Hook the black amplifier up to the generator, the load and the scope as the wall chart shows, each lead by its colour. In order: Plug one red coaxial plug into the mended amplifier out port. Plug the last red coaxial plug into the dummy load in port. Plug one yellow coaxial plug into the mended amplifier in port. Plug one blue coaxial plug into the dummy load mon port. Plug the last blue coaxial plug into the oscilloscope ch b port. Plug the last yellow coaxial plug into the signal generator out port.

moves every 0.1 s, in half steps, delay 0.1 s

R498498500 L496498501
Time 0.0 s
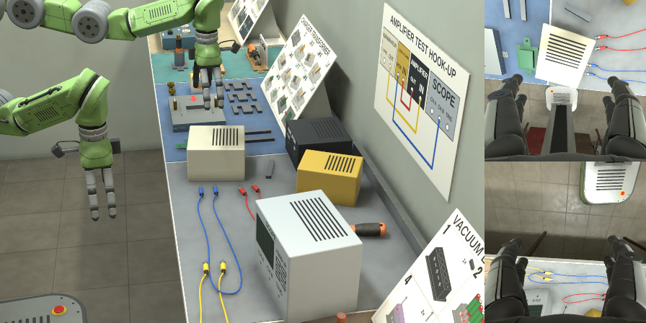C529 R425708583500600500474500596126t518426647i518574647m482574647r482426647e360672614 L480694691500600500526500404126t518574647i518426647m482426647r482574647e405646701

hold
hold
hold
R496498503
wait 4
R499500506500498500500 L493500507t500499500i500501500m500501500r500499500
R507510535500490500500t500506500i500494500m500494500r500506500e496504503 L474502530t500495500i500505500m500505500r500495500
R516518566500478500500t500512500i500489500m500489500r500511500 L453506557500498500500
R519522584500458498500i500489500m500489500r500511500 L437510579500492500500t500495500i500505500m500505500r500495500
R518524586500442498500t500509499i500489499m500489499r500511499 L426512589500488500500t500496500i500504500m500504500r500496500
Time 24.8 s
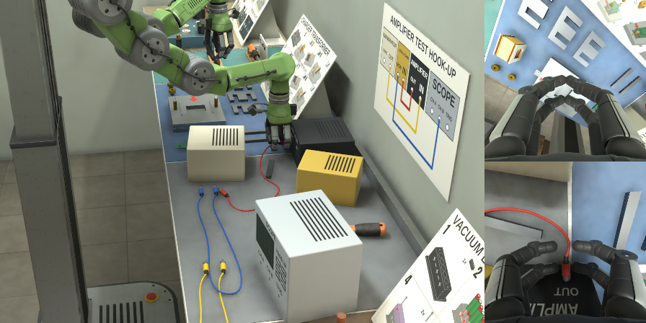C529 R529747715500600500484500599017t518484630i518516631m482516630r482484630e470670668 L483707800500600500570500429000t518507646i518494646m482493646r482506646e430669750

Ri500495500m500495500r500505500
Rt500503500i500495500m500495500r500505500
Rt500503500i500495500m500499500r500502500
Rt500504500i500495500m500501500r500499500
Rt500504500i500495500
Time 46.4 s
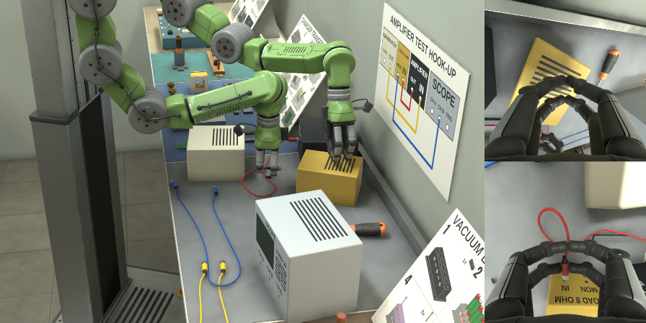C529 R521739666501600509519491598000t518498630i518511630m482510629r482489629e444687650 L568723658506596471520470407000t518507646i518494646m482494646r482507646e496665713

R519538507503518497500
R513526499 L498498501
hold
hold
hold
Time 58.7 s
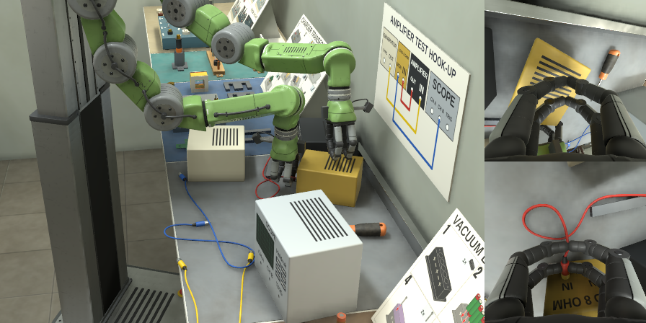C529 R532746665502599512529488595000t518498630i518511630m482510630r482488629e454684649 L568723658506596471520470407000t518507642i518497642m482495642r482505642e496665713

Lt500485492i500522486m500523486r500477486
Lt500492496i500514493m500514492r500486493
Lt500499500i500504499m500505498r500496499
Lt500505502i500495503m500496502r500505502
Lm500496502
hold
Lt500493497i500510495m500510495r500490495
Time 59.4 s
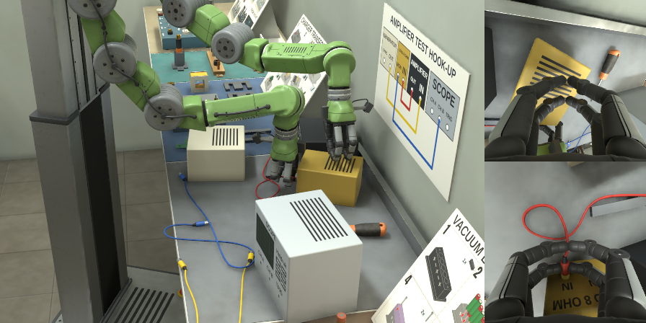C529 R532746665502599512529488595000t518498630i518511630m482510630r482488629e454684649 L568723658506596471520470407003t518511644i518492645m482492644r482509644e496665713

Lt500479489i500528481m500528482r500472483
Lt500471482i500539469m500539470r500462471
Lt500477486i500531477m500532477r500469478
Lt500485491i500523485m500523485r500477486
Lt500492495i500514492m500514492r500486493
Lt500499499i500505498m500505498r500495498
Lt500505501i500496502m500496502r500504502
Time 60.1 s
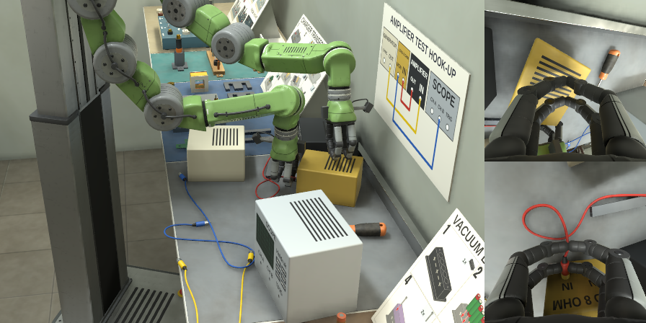C529 R532746665502599512529488595000t518498630i518511630m482510630r482488629e454684649 L568723658506596471520470407000t518507643i518496643m482495643r482505642e496665713

Li500495502r500505502
Lt500503501i500496502
Rt500516486i500474480m500475481r500526481 Lt500490496i500513493m500514493r500487493
Rt500505493i500484489m500485490r500516490 Lt500477488i500530480m500530480r500470481
Rt500490499i500500497m500501498r500501498 Lt500471482i500538470m500537471r500463471
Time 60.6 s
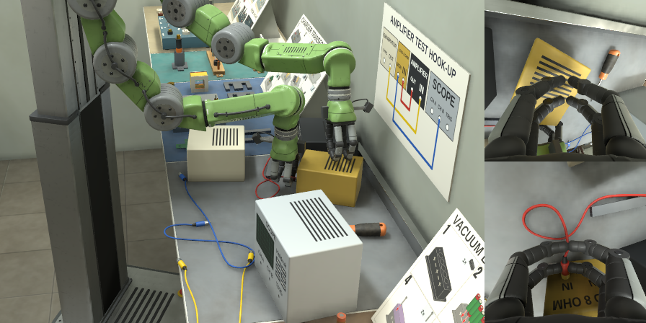C529 R532746665502599512529488595000t518498630i518511630m482510630r482488629e454684649 L568723658506596471520470407000t518508643i518496643m482495643r482507643e496665713

Rt500483501i500508500m500509501r500492501 Lt500478487i500530478m500529478r500470479
Rt500482502i500511501m500510501r500491501 Lt500486492i500522486m500521487r500478487
Rt500489502m500510502r500491502 Lt500493496i500514493m500512494r500487494
Rt500497500i500505501m500504500r500496500 Lt500500499i500504499m500503499r500497499
Rm500501500r500499500 Lt500505501i500496502m500495502r500505502
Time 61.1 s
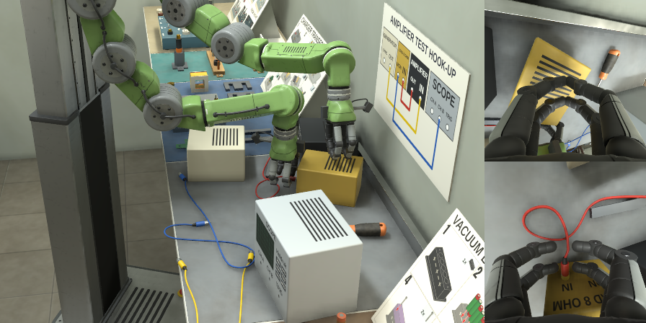C529 R532746665502599512529488595023t518480631i518519630m482520631r482480631e453684650 L568723658506596471520470407000t518507643i518496643m482495642r482506642e496665713

R493490492m500499500r500501500 Lt500504501i500496502
R483466478497496500500
R469452458491484502500r500501500 Lt500491497i500511494m500512494r500488494
R454460439483466502500 Lt500479489i500529481m500529482r500471482
R445478423480450502500 Lt500471482i500538469m500538471r500462471
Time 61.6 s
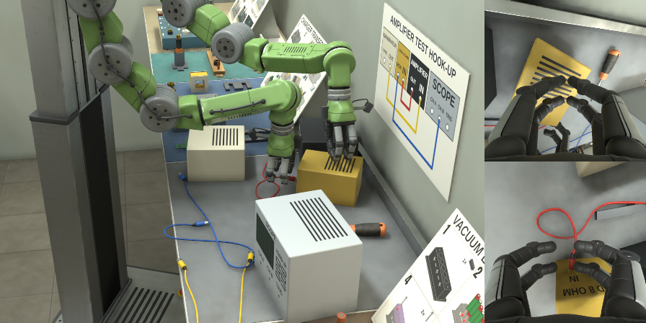C529 R527739658501600508521492598023t518481630i518520630m482520631r482480631e448685648 L568723658506596471520470407000t518508643i518496643m482495642r482507642e496665713

R443490417487438501500 Lt500478487i500531478m500530479r500469479
R443496417494432500500 Lt500485492i500522486m500522487r500478487
R445498423497430500500 Lt500493496i500514493m500513494r500487494
R449498427497430500500 Lt500499499i500504498m500503499r500496499
R453500432498430501500 Lt500505501i500496502m500496502r500504502
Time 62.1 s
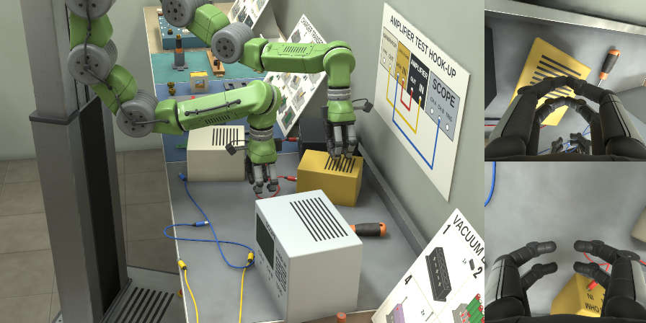C529 R513737636500600501462500592023t518481630i518520630m482520631r482480631e435686644 L568723658506596471520470407000t518507643i518496643m482495643r482506642e496665713

R455500433498430501500 Lm500496502r500504502
R455500436498430501500 Lt500503501
R455498436500430500500 Lt500492497i500512494m500512494r500488494
R455498436499430498500 Lt500479489i500529481m500529481r500471482
R455500436497432500500 Lt500471482i500538470m500537470r500462471
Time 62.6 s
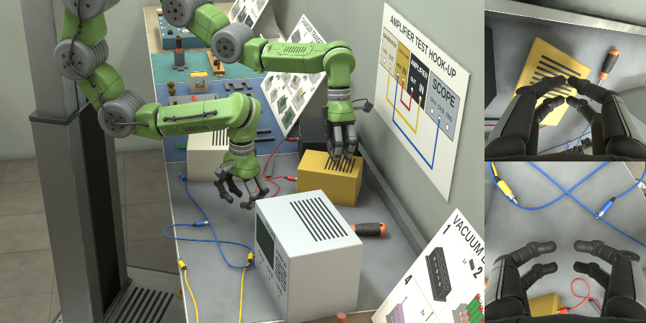C529 R501737618500600501413500550023t518481630i518520630m482520631r482480631e427685642 L568723658506596471520470407000t518508643i518496643m482495643r482507643e496665713

R453500435498432501500 Lt500478487i500530478m500530478r500470479
R452500430498430501500 Lt500485492i500522486m500522487r500479487
R449498427497430500500 Lt500492496i500514493m500513493r500488493
R444498421497430500500 Lt500499499i500504498m500503498r500497498
R440500414500434500500 Lt500505501i500496502m500495502r500505502
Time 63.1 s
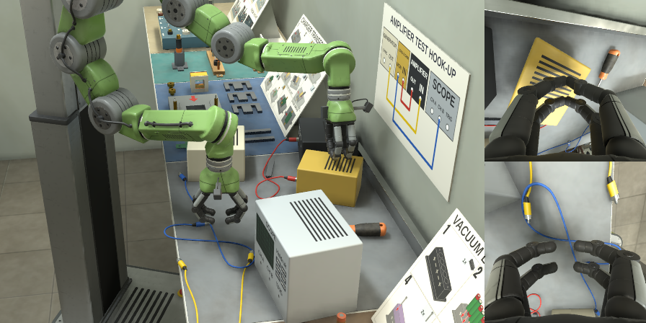C529 R487737598500600500401500487023t518481630i518520630m482520631r482480631e424683642 L568723658506596471520470407000t518507643i518496643m482495642r482506642e496665713

R441502411498442501500 Li500496502
R443508417495460507500 Lt500503501
R452514430494478511500 Lt500492496i500512494m500512494r500488494
R466522452 Lt500479489i500529481m500529482r500471482
R482524473 Lt500471482i500538469m500538470r500462471
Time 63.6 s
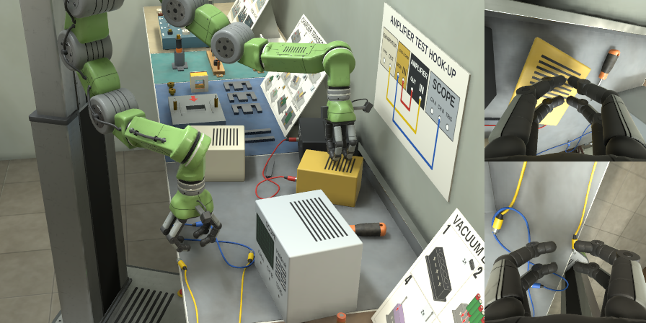C529 R473740576496600499413496450023t518481630i518520630m482520631r482480631e426681636 L568723658506596471520470407000t518508643i518496644m482494643r482506643e496665713

R492512491 Lt500478487i500530477m500530478r500470479
R497502500497500500500 Lt500485492i500522486m500522487r500478487
Lt500492496i500514493m500513494r500487494
Lt500499499i500504498m500504499r500496499
Lt500505502i500496502m500496502r500504502
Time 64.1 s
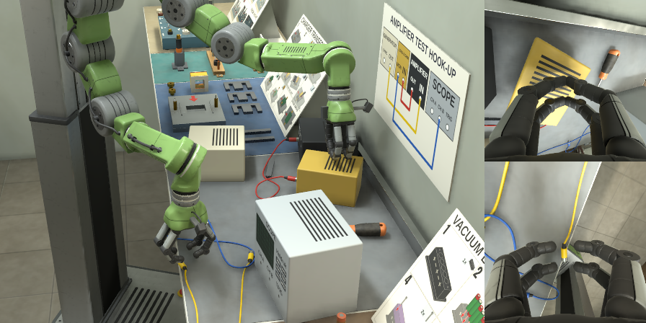C529 R471742574496600498413495450023t518481630i518520630m482520631r482480631e426682636 L568723658506596471520470407000t518506643i518496644m482495643r482506642e496665713

Lr500504502
R500498503 Lm500497501
Lt500492496i500512494m500512494r500488494
R500496503 Lt500479488i500529480m500529481r500471481
Lt500471482i500538470m500537471r500463471
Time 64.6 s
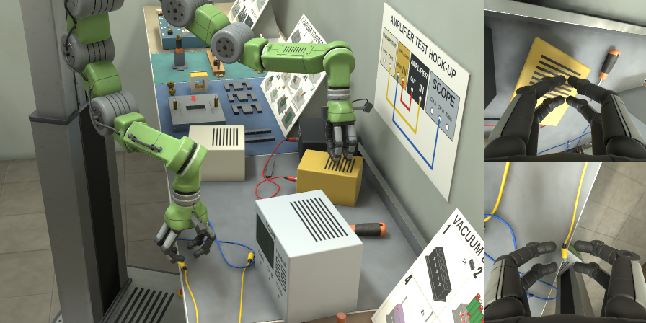C529 R471742574496600498413495450023t518481630i518520630m482520631r482480631e426682636 L568723658506596471520470407000t518508643i518496644m482495643r482506643e496665713

Lt500478487i500530478m500530479r500470479
Lt500485492i500522486m500521487r500478487
Lt500492496i500513493m500512494r500487494
Lt500499499i500504499m500503499r500497499
R498504501 Lt500505501i500496502m500495502r500505502
R500526506500502500500 Li500496502
R499548508500504500500 Lt500503501
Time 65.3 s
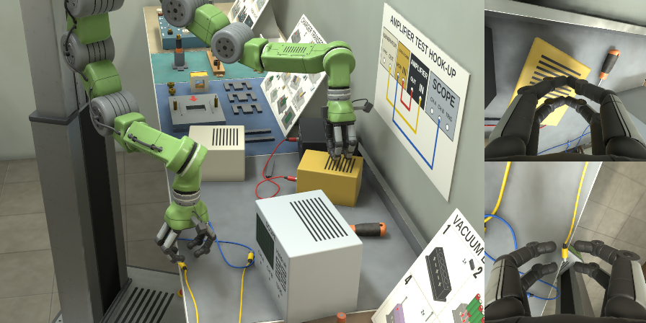C529 R472743574496600497413495451023t518481630i518520630m482520631r482480631e426683636 L568723658506596471520470407000t518509643i518495644m482493643r482508644e496665713

R498552507 Lt500495498i500507497m500507497r500493497
R498540504 Lt500482492i500525485m500525486r500475486
R498528504 Lt500471483i500538471m500538472r500462472
R498516501 Lt500476485i500533475m500533476r500467476
R498506501 Lt500483490i500525483m500524484r500475484
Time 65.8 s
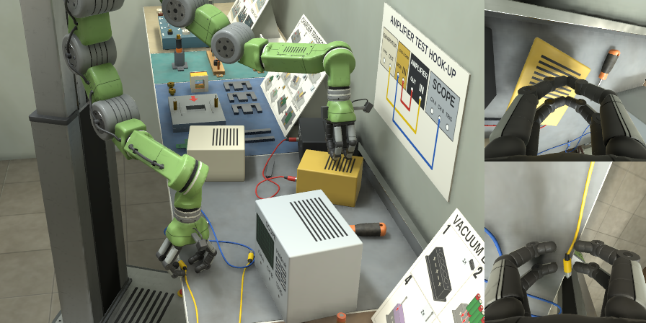C529 R472755575495600498412495452023t518481630i518520630m482520631r482480630e426685636 L568723658506596471520470407000t518506643i518496643m482496642r482506642e496665713

Lt500490494i500517490m500515491r500484491
Rr500500501 Lt500497498i500507496m500506497r500493497
Rt500502501i500498501m500497500r500502501 Lt500504502i500497502m500496502r500503502
Rt500504501i500495501m500495500r500504501 Lt500505501i500496502m500495502r500504502
Rm500495500 Lt500504501
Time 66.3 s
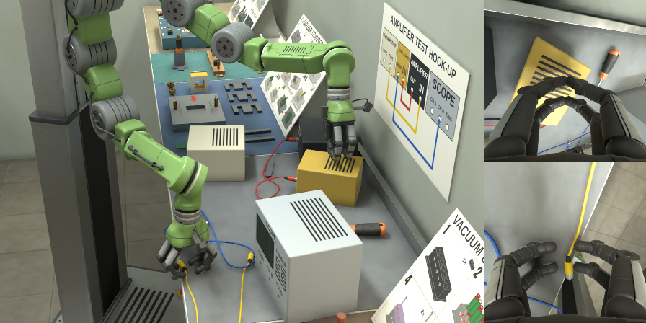C529 R472755575496600498412495452022t518482630i518520631m482519631r482481630e426685636 L568723658506596471520470407000t518509644i518495644m482494643r482507644e496665713

Rt500504500i500495500m500495500r500505500 Lt500496498i500507497m500506497r500493497
Rt500503500i500500499m500495499r500505500 Lt500482491i500525485m500525486r500475486
R500504503t500503500m500495500r500505500 Lt500471483i500537470m500538472r500462472
Rm500495500r500505500 Lt500476485i500533474m500533475r500467475
Rt500503500m500501500r500499500 Lt500483490i500525483m500525484r500475484
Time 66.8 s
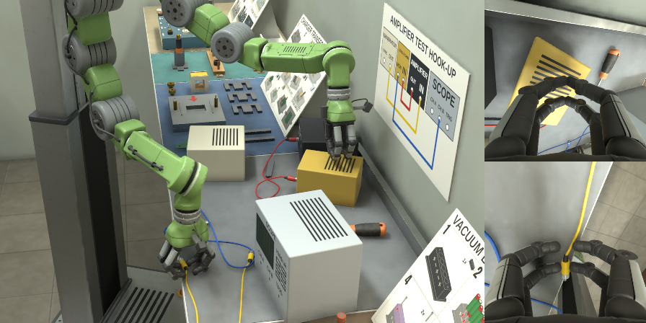C529 R472755575496600497412495452015t518487630i518519630m482513631r482487630e426685636 L568723658506596471520470407000t518506643i518497643m482496642r482505643e496665713

Rm500500499 Lt500490494i500516490m500516491r500484491
Rt500503500 Lt500497498i500507496m500507497r500493497
Rt500503501r500499501 Lt500504502i500497502m500497502r500503502
Lt500505502i500496502m500496502r500504502
Rt500503501 Lt500504501
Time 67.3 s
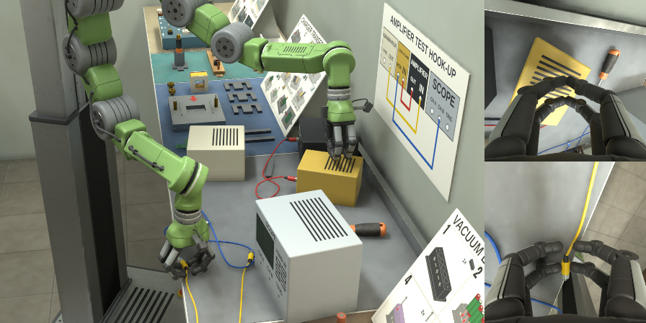C529 R472755575496600498412495452011t518491630i518519630m482514631r482487630e426685636 L568723658506596471520470407000t518509644i518495644m482494644r482507644e496665713

Lt500496498i500506497m500505497r500495497
Rt500503501 Lt500482490i500524484m500523485r500476485
Lt500471483i500537471m500536472r500463472
Rt500503501 Lt500476485i500533475m500532476r500467476
Rt500503500 Lt500483491i500524484m500524485r500476485
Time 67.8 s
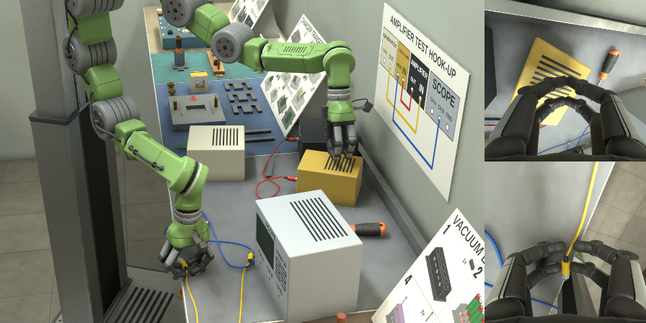C529 R472755575496600497412495452008t518495630i518519630m482514631r482487630e426685636 L568723658506596471520470407000t518506642i518497643m482496641r482505642e496665713

Lt500490495i500516491m500515492r500485492
Rt500503500 Lt500497498i500507497m500506498r500494497
Rt500499500 Lt500504501i500497502m500496502r500504502
Rt500500499i500496499m500496498r500503499 Lt500505501i500496502m500495502r500505502
Rt500502497i500493497m500492496r500507497 Lm500496502
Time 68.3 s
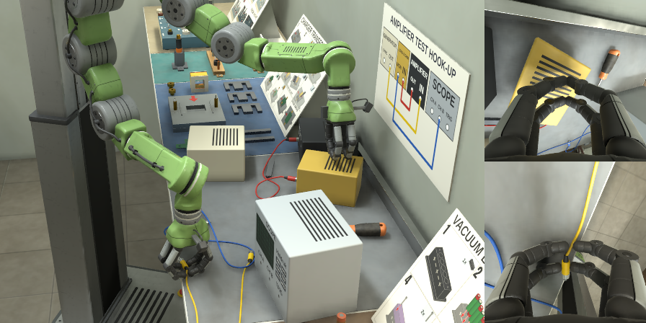C529 R472755575496600498412495452005t518498630i518518630m482514631r482487630e426685636 L568723658506596471520470407000t518509643i518495644m482494643r482508643e496665713

Rt500504497i500491496m500491495r500509496 Lt500496498i500506497m500506497r500493497
Ri500493497m500492496 Lt500482491i500524485m500525486r500475486
Rr500508497 Lt500471483i500537471m500538472r500462472
Lt500476486i500532475m500533476r500467476
Lt500483490i500525483m500524484r500475484
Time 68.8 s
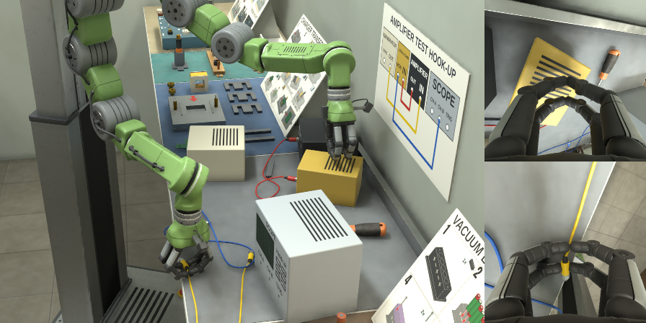C529 R472755575496600498412495452000t518499628i518514629m482512630r482488629e426685636 L568723658506596471520470407000t518506642i518496643m482496642r482506642e496665713

Lt500491495i500516491m500515492r500484491
Lt500497498i500507497m500506497r500493497
Lt500504501i500497502m500496502r500503502
Lt500505501i500496502m500495502r500504502
hold
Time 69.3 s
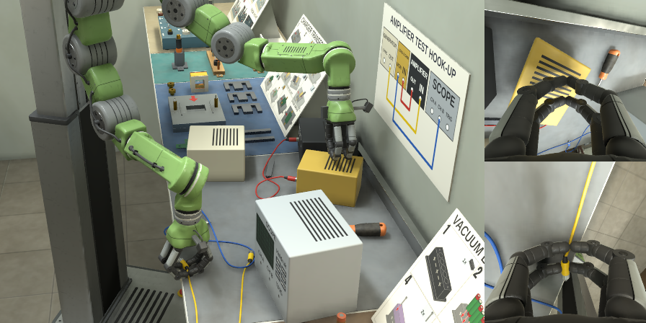C529 R472755575495600498412495452000t518499628i518514629m482512630r482488629e426685636 L568723658506596471520470407000t518510643i518494645m482493643r482508644e496665713

Lt500501501i500499501m500499501r500500501
Lt500486495i500518490m500519491r500481491
Lt500474486i500534476m500534477r500466477
Lt500472482i500537470m500537471r500463470
Lt500480488i500528480m500528480r500471480
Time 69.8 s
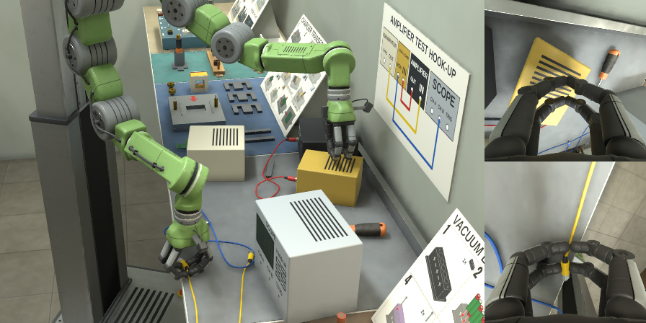C529 R472755575495600498412495452000t518499628i518514629m482512630r482488629e426685636 L568723658506596471520470407000t518506643i518496643m482496642r482505643e496665713

Lt500487493i500520488m500520489r500480488
Lt500494497i500511494m500511495r500489494
Lt500501500i500502500m500501500r500499500
Lt500505502i500496502m500496502r500504502
Lt500504501
Lm500497501
Lt500491496i500512494m500512494r500487494
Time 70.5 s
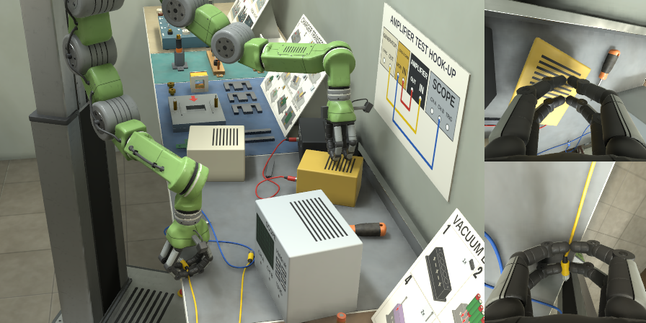C529 R472755575495600498412495452000t518499628i518514629m482512630r482488629e426685636 L568723658506596471520470407002t518511644i518493645m482492644r482509645e496665713

Lt500478488i500529480m500529481r500471481
Lt500471482i500538469m500537470r500462470
Lt500479487i500530478m500530478r500470478
Lt500486492i500522487m500521487r500479487
Lt500493496i500513493m500512494r500488493
Lt500500499i500503499m500502500r500497499
Lt500505501i500496502m500495502r500504502
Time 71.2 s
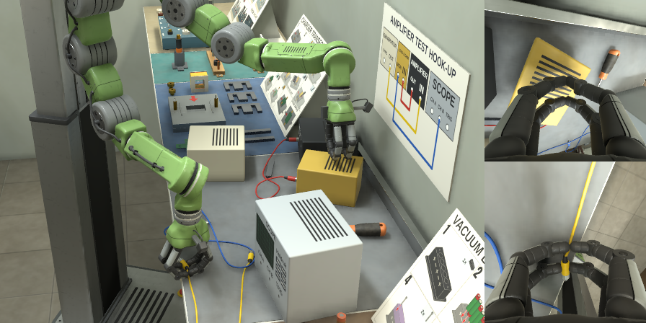C529 R472755575495600498412495452000t518499628i518514629m482512630r482488629e426685636 L568723658506596471520470407000t518507643i518496643m482496642r482506643e496665713

Lt500504501m500495502r500504502
hold
Lt500491497i500512494m500512494r500488494
Lt500479489i500529481m500529482r500471481
Lt500471482i500538469m500538470r500461470
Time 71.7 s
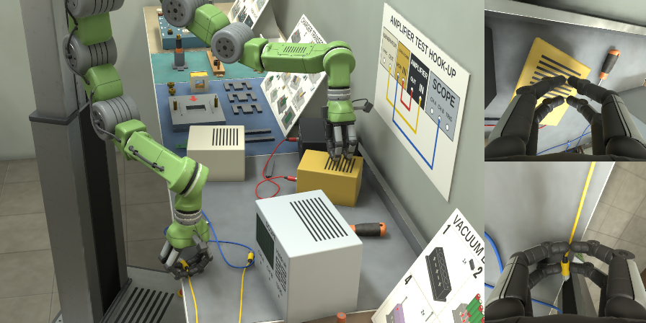C529 R472755575495600498412495452000t518499628i518514629m482512630r482488629e426685636 L568723658506596471520470407000t518508643i518496644m482495643r482506643e496665713

Lt500477486i500531476m500531477r500469477
Lt500485491i500523485m500522486r500477486
Lt500492496i500515492m500514493r500486493
Lt500499499i500505498m500504498r500495498
Lt500505501i500496502m500495502r500504502
Li500496502r500504502
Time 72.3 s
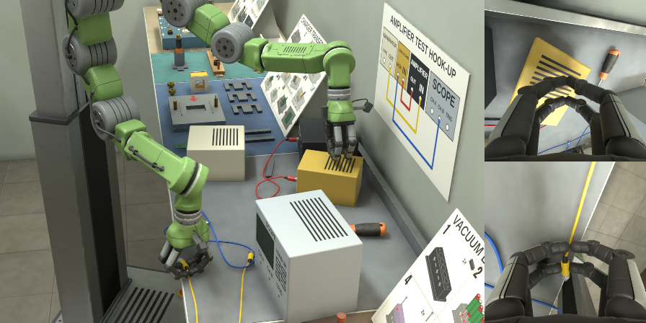C529 R472755575495600498412495452000t518499628i518514629m482512630r482488629e426685636 L568723658506596471520470407000t518508643i518496644m482494643r482507643e496665713

Lt500503501
Lt500495499i500507497m500507498r500493497
Lt500482491i500525484m500525486r500475485
Lt500472483i500537471m500538473r500462472
Lt500477486i500531477m500531478r500469478
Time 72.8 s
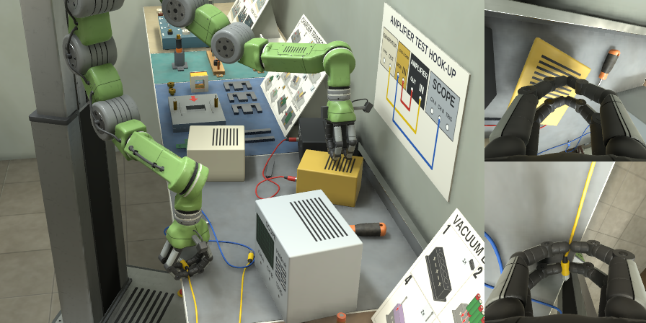C529 R472755575495600498412495452000t518499628i518514629m482512630r482488629e426685636 L568723658506596471520470407000t518507643i518497643m482496642r482506643e496665713

Lt500485492i500522486m500522486r500477486
Lt500492496i500514493m500513493r500486493
Lt500499499i500504498m500504498r500496498
Lt500504501i500496502m500496502r500504502
Lt500504501i500496502m500496502
hold
Lt500492497i500512494m500512494r500488494
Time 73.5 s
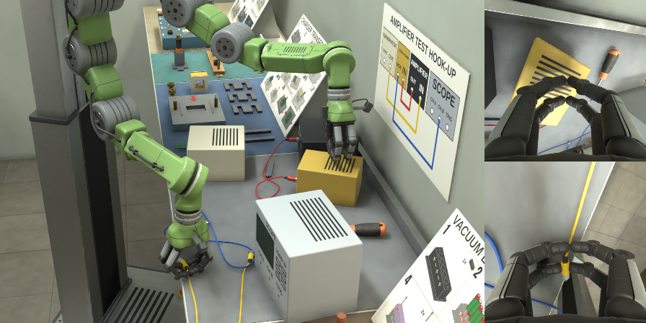C529 R472755575495600498412495452000t518499628i518514629m482512630r482488629e426685636 L568723658506596471520470407002t518511644i518493645m482492644r482509645e496665713

Lt500479488i500529480m500529481r500471481
Lt500471482i500538469m500537470r500462470
Lt500477486i500531476m500531477r500469477
Lt500484491i500523485m500522486r500477486
Lt500491495i500514492m500513493r500486493
Lt500498499i500505498m500504498r500496498
Lt500505501i500496502m500495502r500505502
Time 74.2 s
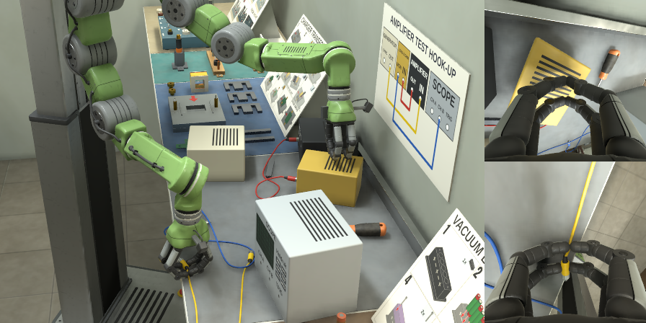C529 R472755575495600498412495452000t518499628i518514629m482512630r482488629e426685636 L568723658506596471520470407000t518507643i518496643m482495642r482506643e496665713

Li500496502r500505502
Lt500503501
Lt500490496i500513493m500513493r500487493
Lt500478488i500530479m500530480r500469480
Lt500472482i500538470m500538471r500462471
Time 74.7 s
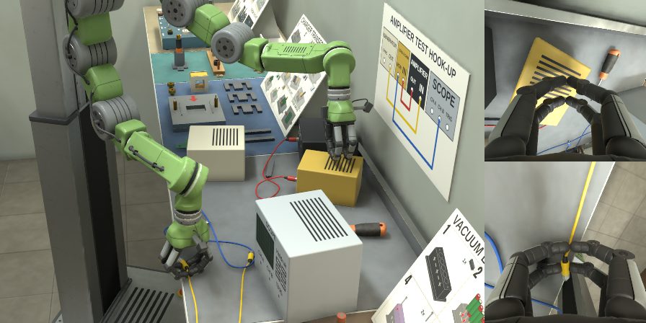C529 R472755575495600498412495452000t518499628i518514629m482512630r482488629e426685636 L568723658506596471520470407000t518507643i518496643m482495642r482506642e496665713

Lt500479487i500530478m500529480r500470480
Lt500486492i500521487m500521488r500479488
Lt500493497i500512494m500512495r500488495
Lt500499500i500503500m500502500r500497500
Lt500505502i500496503m500496503r500504503
Li500496502m500496502r500504502
Lr500503501
Lt500490495i500514492m500514492r500486492
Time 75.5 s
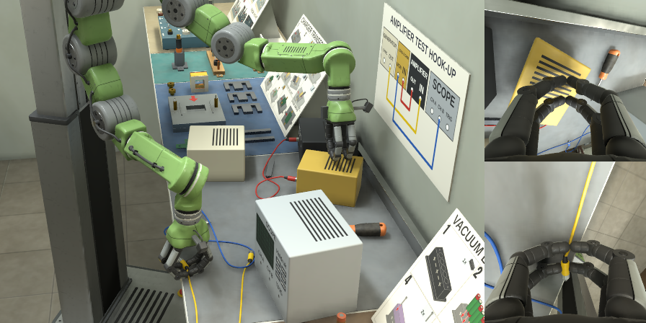C529 R472755575495600498412495452000t518499628i518514629m482512630r482488629e426685636 L568723658506596471520470407002t518511644i518493645m482492644r482509645e496665713

Lt500477488i500531479m500530480r500469480
Lt500471482i500538470m500537471r500463471
Lt500479487i500530478m500529479r500471479
Lt500486492i500522486m500521487r500479487
Lt500493496i500513493m500511494r500488494
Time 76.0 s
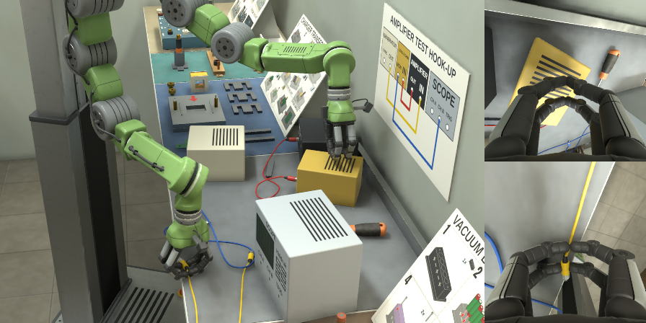C529 R472755575495600498412495452000t518499628i518514629m482512630r482488629e426685636 L568723658506596471520470407000t518506643i518496643m482496642r482506642e496665713

Lt500500499i500503499m500502499r500498499
Lt500505501i500496502m500495502r500505502
Li500496502
Lt500503501
Lt500492497i500510495m500510495r500489495
Lt500479490i500528482m500528483r500472483
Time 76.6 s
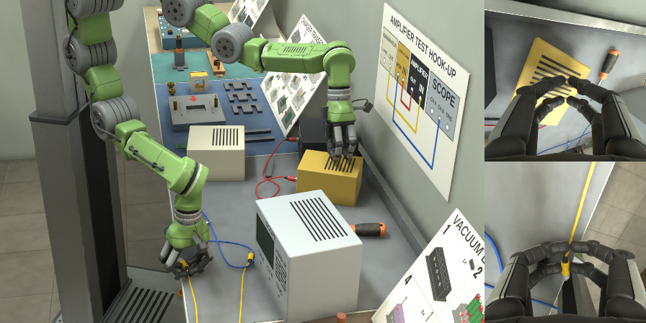C529 R472755575495600498412495452000t518499628i518514629m482512630r482488629e426685636 L568723658506596471520470407000t518510643i518494645m482493643r482509644e496665713

Lt500471482i500538469m500538471r500461471
Lt500477486i500531476m500531478r500469478
Lt500485491i500523485m500522486r500477486
Lt500492496i500515492m500514493r500486493
Lt500499499i500505498m500504499r500495498
Lt500505502i500496502m500495503r500504502
Lr500504502
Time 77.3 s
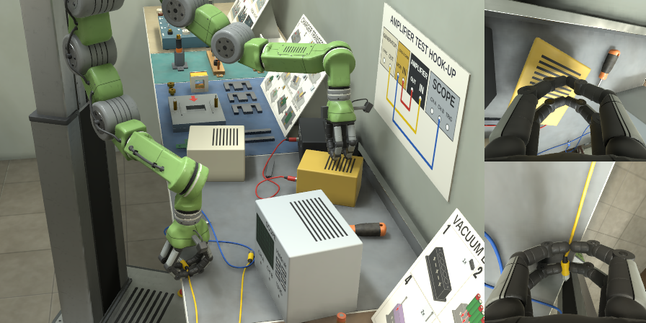C529 R472755575495600498412495452000t518499628i518514629m482512630r482488629e426685636 L568723658506596471520470407000t518508643i518496644m482495643r482507643e496665713

hold
Lt500490495i500513493m500514493r500486493
Lt500478487i500530479m500530479r500469480
Lt500472482i500537470m500537470r500463471
Lt500479487i500530478m500530478r500470478
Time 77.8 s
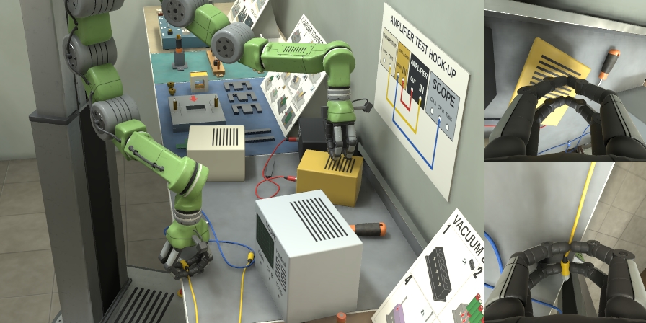C529 R472755575495600498412495452000t518499628i518514629m482512630r482488629e426685636 L568723658506596471520470407000t518507642i518497643m482496642r482505642e496665713

Lt500486492i500521487m500521487r500479487
Lt500493496i500513493m500512493r500488493
Lt500500499i500503499m500503499r500497499
Lt500505502i500495503m500495503r500505503
Lt500505501
hold
Lt500493497i500510495m500510495r500489495
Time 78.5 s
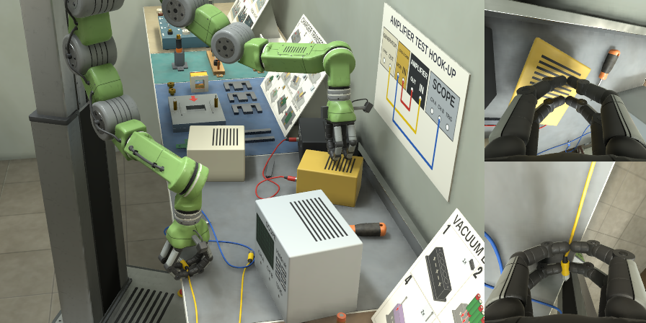C529 R472755575495600498412495452000t518499628i518514629m482512630r482488629e426685636 L568723658506596471520470407003t518511644i518493645m482492645r482509645e496665713

Lt500479490i500528482m500528482r500472482
Lt500470483i500539469m500539470r500461470
Lt500477486i500531476m500532476r500468476
Lt500485491i500524484m500524485r500476485
Lt500492495i500515491m500515492r500485492
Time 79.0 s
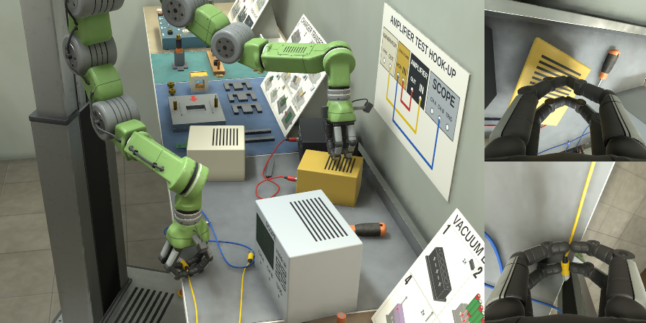C529 R472755575495600498412495452000t518499628i518514629m482512630r482488629e426685636 L568723658506596471520470407000t518506642i518496643m482496642r482506642e496665713

Lt500499499i500506498m500505498r500494498
Lt500505502i500496502m500496502r500504502
Lt500505502i500495502m500496502r500504502
hold
Lt500492496i500511494m500512494r500488494
Lt500478488i500529481m500529481r500471481
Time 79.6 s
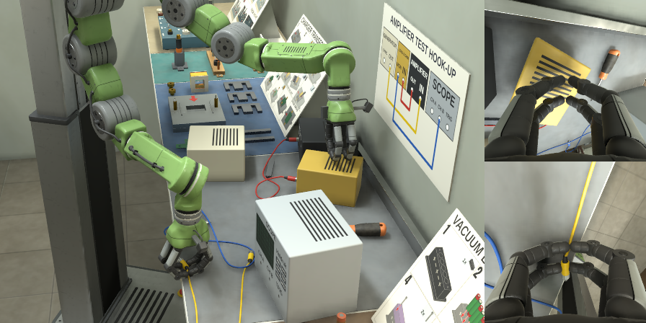C529 R472755575495600498412495452000t518499628i518514629m482512630r482488629e426685636 L568723658506596471520470407001t518510644i518493644m482493644r482508644e496665713

Lt500471482i500538470m500537471r500463471
Lt500478487i500530478m500530478r500470478
Lt500485492i500522486m500521486r500478486
Lt500493496i500513493m500512493r500487493
Lt500499499i500504499m500503499r500497499
R497494503t500504497i500492496m500489494r500511495 L498496510t500505502i500496503m500495503r500505503
R497472503t500510493i500483490m500480488r500520489 L495488539m500496502r500505502
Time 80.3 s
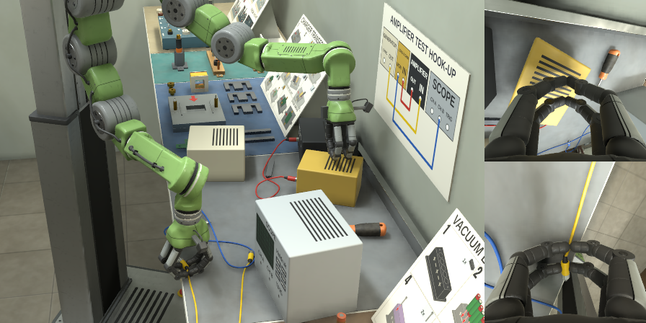C529 R472755575495600498412495452000t518499628i518514629m482512630r482488629e426685636 L568723658506596471520470406000t518508643i518495644m482494643r482507643e496665713

R500442503500502497500t500515488i500476483m500474480r500526481 L494482572503498500500t500503501
R506412510502510493500m500473480r500526481 L493486592517496504500t500494498i500508496m500509496r500491496
R518404527503520492500i500475483r500526481 L494492599531494508500t500481490i500526483m500526484r500473484
R545432554503530495500t500515488 L495496597538494510500t500471482i500538469m500538471r500461471
R567466577503538500500 L495498597535494509500t500476485i500532475m500532476r500468476
